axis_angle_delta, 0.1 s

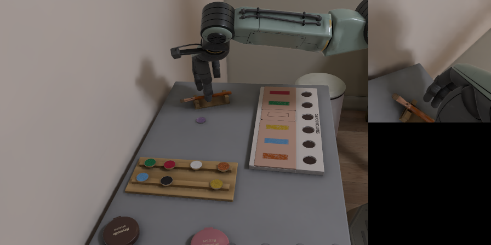R 702 -30 46, 0 0 -100, 33 -94 0, 43, tips 19 25 149, 31 87 150, 8 87 150, -13 48 80. Base. Camera 546 811 548, 21 -79 -58, -98 -19 -11

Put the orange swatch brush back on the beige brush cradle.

position: 0.0 0.0 -0.2; gripper: 2.6; thumb: 0.0 1.0 0.0; index: 0.0 -0.7 0.0; middle: 0.0 -1.0 0.0; ring: 0.0 0.0 0.0
base: 0.0 0.0 0.0
